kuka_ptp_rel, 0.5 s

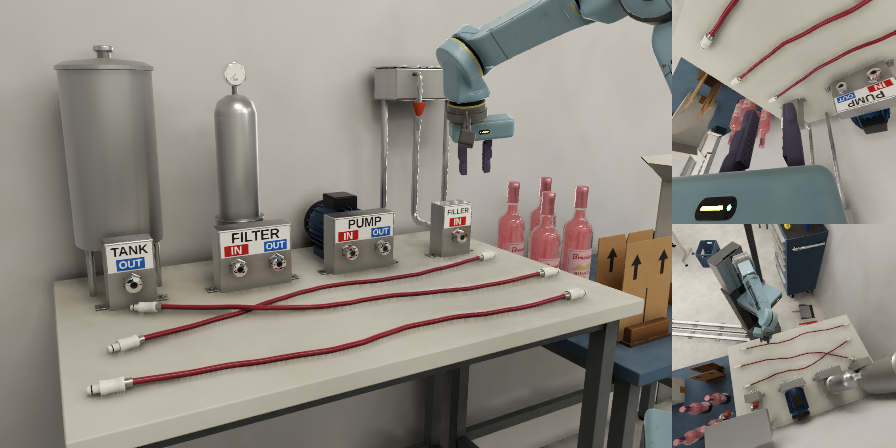R joints 42 23 13 87 -40 75 19, 491 -327 252, 1 -25 -97, 89 44 -10, 29. Torso joints 500. Base. Camera 251 692 392, 43 -87 -23, -90 -44 0

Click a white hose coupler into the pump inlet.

PTP_REL {A1 0.63, A2 8.49, A3 -6.74, A4 -6.01, A5 0.98, A6 -8.20, A7 17.26}
